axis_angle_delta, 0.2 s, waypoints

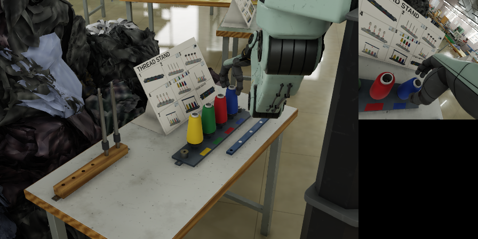R 593 -508 918, 1 0 -100, 96 -27 1, 63, tips 19 15 149, 31 97 150, 8 97 150, -13 48 79. Camera -336 761 1695, 60 -62 -51, -72 -69 -1

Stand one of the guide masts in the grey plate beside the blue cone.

position: 0.0 0.1 2.3; thumb: 0.0 0.0 0.0; index: 0.0 0.0 0.0; middle: 0.0 0.0 0.0; ring: 0.0 0.0 0.0
